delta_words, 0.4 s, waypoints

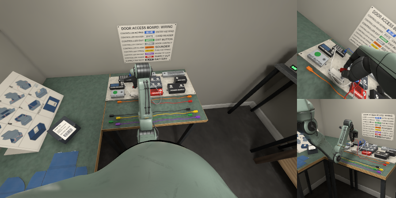R -92 559 543, -8 100 4, -22 -6 97, 0, tips 20 43 149, 22 70 150, 8 54 75, -13 52 68. Base. Head 14 53. Camera 1568, 0 80 60, 100 0 0

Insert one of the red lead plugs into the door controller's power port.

R right 65 up 12 away 45 tipaway 5 ccw 2 tipright 16t502519493i503481493m500500500r500500500 B500500500 E499500
